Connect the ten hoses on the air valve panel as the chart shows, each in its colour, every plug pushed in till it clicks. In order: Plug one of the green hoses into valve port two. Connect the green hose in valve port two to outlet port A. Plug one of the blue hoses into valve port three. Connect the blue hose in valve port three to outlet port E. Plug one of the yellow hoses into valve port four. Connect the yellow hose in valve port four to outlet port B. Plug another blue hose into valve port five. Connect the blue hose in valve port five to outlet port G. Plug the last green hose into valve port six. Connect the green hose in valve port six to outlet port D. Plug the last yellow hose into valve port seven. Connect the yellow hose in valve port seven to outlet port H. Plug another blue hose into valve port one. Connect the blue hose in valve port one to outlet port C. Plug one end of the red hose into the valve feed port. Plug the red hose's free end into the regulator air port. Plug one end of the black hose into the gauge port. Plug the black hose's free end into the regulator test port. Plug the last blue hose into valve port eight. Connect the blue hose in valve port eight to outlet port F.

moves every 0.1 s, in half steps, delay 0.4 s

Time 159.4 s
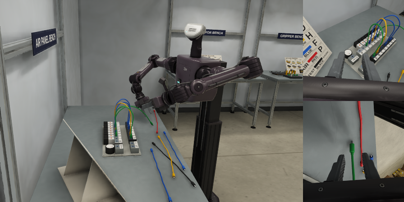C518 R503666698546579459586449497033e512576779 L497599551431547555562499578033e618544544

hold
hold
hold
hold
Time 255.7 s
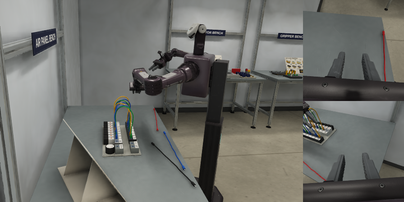C518 R504599799432547444437500577033e627572813 L482630715493565575599497512033e502585591

L560554578498502501500
L558552578501504502500e488540588
L559554580501504502500e494538588
L556556579501502502500
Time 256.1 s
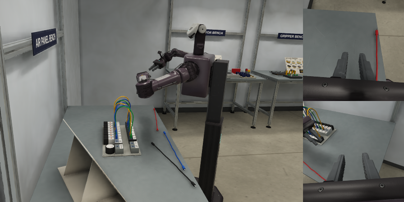C518 R504599799432547444437500577033e627572813 L495642734495569572600497509021e493595611

L554556577503502503500
L546552572503504503500
L534548561
L520540542
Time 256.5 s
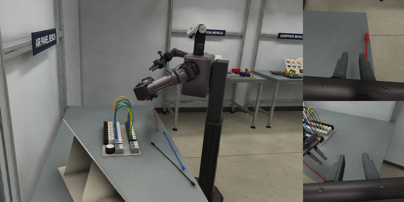C518 R505599799432547444437500577033e627572813 L508654752497569572600498506021e492604630

L510530524
L501514510
L500504500
hold
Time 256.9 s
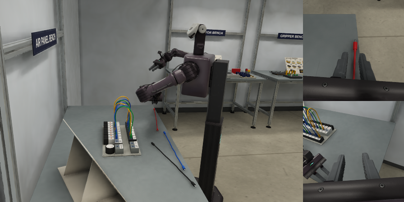C518 R505599799432547444437500577033e627572813 L517667769497569573600500504021e496611645

hold
L500512506
L498526515503498501500
L500532519
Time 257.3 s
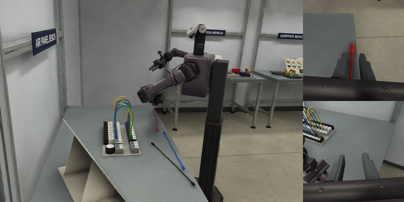C518 R504599799432547444437500577033e627572813 L517669770497568573600500504021e497612646

L498532521500498500500
L500528521
L500522519
L498516515
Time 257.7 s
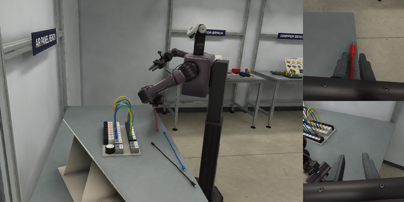C518 R505599799432547444437500577033e627572813 L517675774496568573600500505021e498614649

L499512511
L500508508
L502506508
L501504504
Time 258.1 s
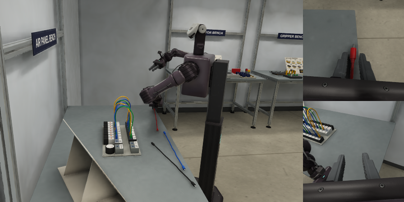C518 R505599799432547444437500577033e627572813 L517680779496568573600500506021e501615654

L501502502
hold
hold
L501498497500500500479
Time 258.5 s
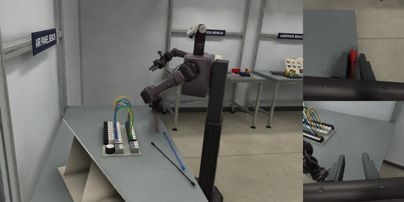C518 R505599799432547444437500577033e627572813 L517682781496568573600500506021e502616657

hold
hold
hold
hold
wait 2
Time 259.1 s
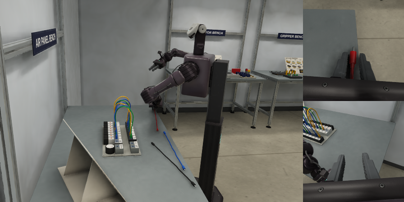C518 R505599799432547444437500577033e627572813 L517682781496568573600500506019e502616657

hold
L501476496
L498452492
L493434485
L488424476
L480418464
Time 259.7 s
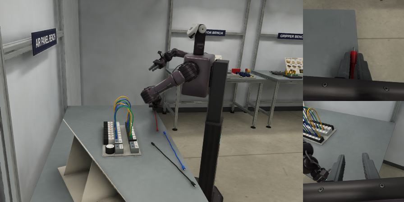C518 R505599799432547444437500577033e627572813 L517682781496568573600500506012e502615656

L472420452502498499500
L465426442506496494500
L459434437508492487500
L456440434512486477500
